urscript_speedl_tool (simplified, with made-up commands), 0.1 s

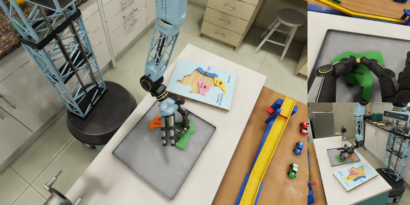R 149 859 399, 56 61 -56, -62 -15 -77, 9, tips 0 -18 176, 30 120 161, 0 14 178, -30 120 161. Camera 1698, 0 85 53, 100 0 0

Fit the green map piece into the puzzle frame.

speedl(in_tool([0.082, -0.022, -0.086, 0.09, -0.02, -0.03]), a=5)
rq_move(255)
set_thumb([0.000, 0.000, 0.000])
set_index([0.000, -0.031, 0.023])
set_middle([0.000, 0.000, 0.000])
set_ring([0.000, -0.020, 0.015])
